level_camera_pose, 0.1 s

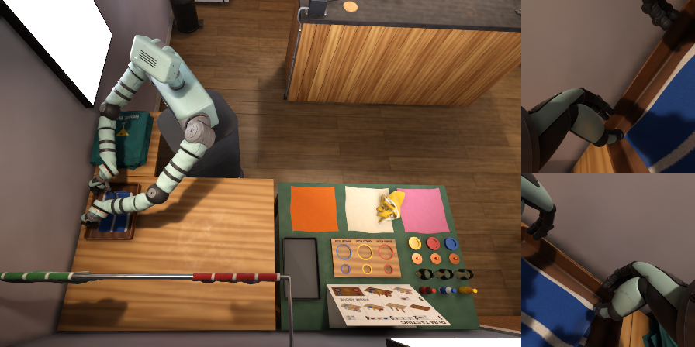R -762 1415 450, -6 97 -23, -100 -6 -1, 28, tips 12 19 104, 18 60 105, 4 60 105. L -759 1417 285, -5 97 -24, 100 6 1, 28, tips 12 -19 104, 18 -60 105, 3 -60 105. Base. Camera 1495, 4 93 37, 100 -4 0
R309854362494597477400494499028t500500500i500500500m500500500 L310854321495597476600506501028t500500500i500500500m500500500 B500500500

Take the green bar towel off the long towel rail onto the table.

R312850362493597478400492499029i500499500 L312851321493597478600507501029t500501500i500499500m500501500
